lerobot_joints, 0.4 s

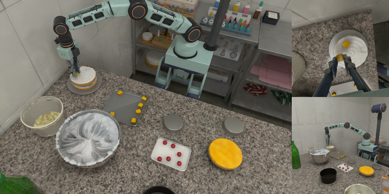R joints 48 56 -7 49 6 76 35, 445 -514 997, -1 1 -100, -100 -2 1, 22. Torso joints 382. Base. Camera 1096 137 1784, -61 -22 -76, -37 93 3
{"j1.pos": 48.0, "j2.pos": 55.7, "j3.pos": -7.3, "j4.pos": 49.2, "j5.pos": 6.2, "j6.pos": 76.0, "j7.pos": 35.0, "grip.pos": 16, "t1.pos": 382.5, "forward.pos": 0.0, "left.pos": 0.0, "turn_left.pos": 0.0}

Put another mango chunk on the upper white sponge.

{"j1.pos": 48.6, "j2.pos": 58.1, "j3.pos": -7.3, "j4.pos": 49.4, "j5.pos": 6.3, "j6.pos": 73.2, "j7.pos": 34.4, "grip.pos": 15, "t1.pos": 382.5, "forward.pos": 0.0, "left.pos": 0.1, "turn_left.pos": 0.0}
